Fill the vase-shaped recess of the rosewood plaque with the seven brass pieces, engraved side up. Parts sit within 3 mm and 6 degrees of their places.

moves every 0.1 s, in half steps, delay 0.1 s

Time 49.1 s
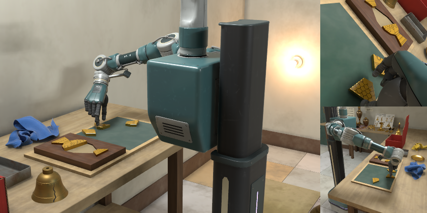C517 R442631642501600500477500403031t515515625i515579625m507544574r490540566l479539560e513559632

R499518496t500502500
R501514496t500503500i500498500
R501510496t501507499i501494500m500500498r500500499l500500499
Rt500502500i500498500m499500500r500500501
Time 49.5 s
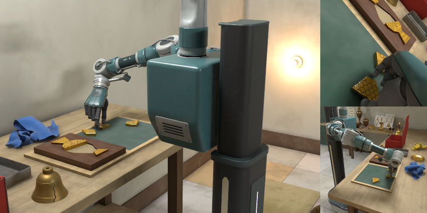C517 R442635642500600500477500403028t515517624i515578625m507544574r490540566l479539560e512561631

Rt500503500i500497500r499500500
Rt500499500i500500501m500500501r500500501l501500500
Rt500504500i500496500
Rt500504500i500495500
Ri500493499
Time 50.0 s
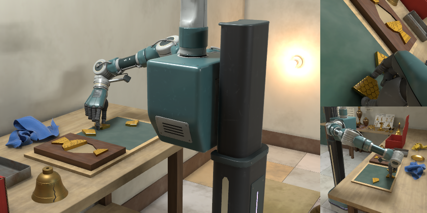C517 R442635642500600500477500403024t515520624i515575626m506544574r490540566l479539559e512562631

Rt500501500i500498500
Rt500505499i501494499m500500499r500500498l500500499
Rt500510498i501490498m500500497r500500497l500500498
Rt500512497i501488497l501500497
Rt501512498i501488498m500500497r500500497
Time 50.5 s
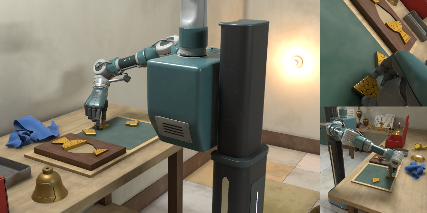C517 R442635642500600500477500403021t515522624i515572625m506544573r490540565l479539558e512562631

Rm500500497r500500497l501501497
Rm500500497r500500497
Rm500500497r500500497l500500498
Rm500500497r500500497l500500498
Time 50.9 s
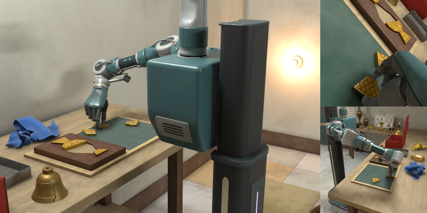C517 R442635642500600500477500403020t515522624i515571626m507544569r490540561l480540555e512562631

hold
R501488496500498500500m500500497r500501497l500501498
R501470492500494500500
R500454470498482500500
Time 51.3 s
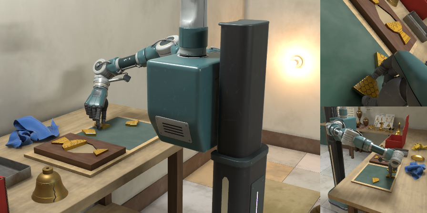C517 R442634642501600500478500402020t515522624i515571626m507544565r491541558l479540552e512561631

R502450439496468501500m500501498r499501499l500501499
R501456413494458501500
R501466399492454499500
R500478393492450499500r500502499l500501500
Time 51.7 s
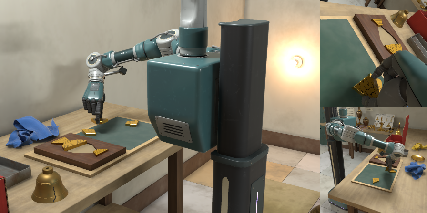C517 R442625629500600497501497400021t515522624i515571626m507545563r490541557l478541551e512556631

R500484391492450499500e463484481
R500490389494450497500e458486475
R502492389494450497500
R502498389492450497500
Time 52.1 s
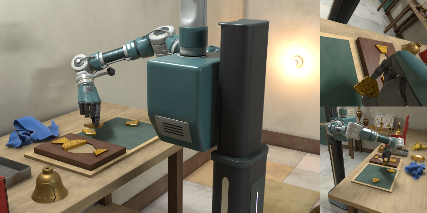C517 R442622607504600492536492407021t515522624i515571626m507545563r490543556l478542551e506552627

R500500391491450495500
R500504391493450495500
R500506393495452495500
R500510409496460497500
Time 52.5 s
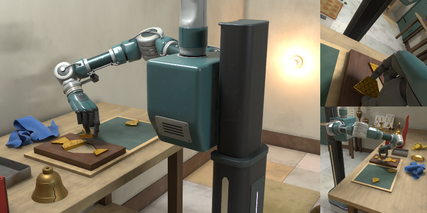C517 R443623585510599490566486427021t515522624i515571626m507545563r490543556l478542551e495553620

R499516432496470497500
R501514460498482498500
R502508484
R501500496500498500500
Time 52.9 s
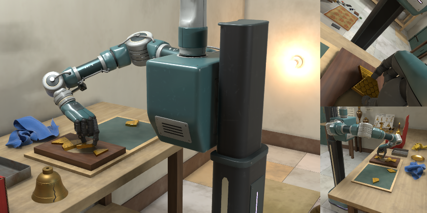C517 R443626573514598490579483441021t515522624i515571626m507545563r490543556l478542551e486556613

hold
hold
R500500498
R502502498502498502500
R502508498504498501500
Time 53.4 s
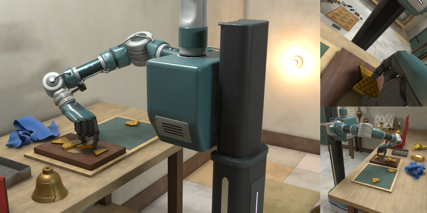C517 R443626573514598490579482441021t515522624i515571626m507545563r490543556l478542551e486556613

R502512498
R502512498
R500510498
R502506498
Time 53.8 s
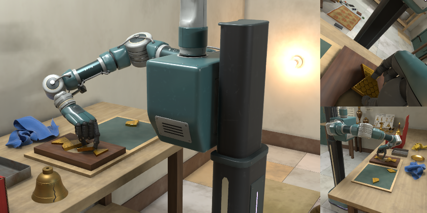C517 R443628573514599492580484442021t515522624i515571626m507545563r490543556l478542551e486557612

R502504498
R502502498t500505499i501495499
Rt500499500i500501500
hold
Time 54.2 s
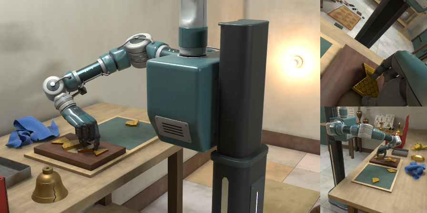C517 R443630573514599492580484442021t515522625i515571626m507545563r490543556l478542551e485557612

Rt500499500i500502500
Rt500498500i500502500m500500502r500499501l500499501
Rt500499500i500501500
R501500496t500497500i500503500m500499504r500498502l501498502
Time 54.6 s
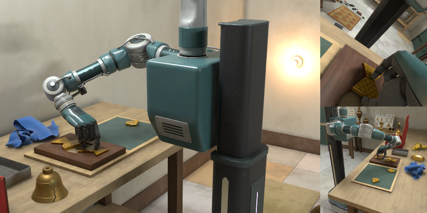C517 R443630573514599492580484442024t515520625i515574626m507545564r490543557l478542551e485557612

R503500496m500499505r500498503l501498502
Ri500503500l501499502
R502498498
Rm500500502r500501503l500500502
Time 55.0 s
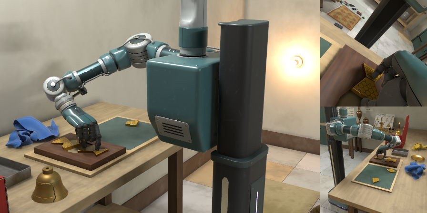C517 R444630572514599492580484442027t515518625i515576626m507544569r490540560l479540554e486557613

Ri500499500m500500503r500500504
Rm500500504r500500504
R503488504500502500500r500499503l500500502
R508470513500506502500m500500502r500500502
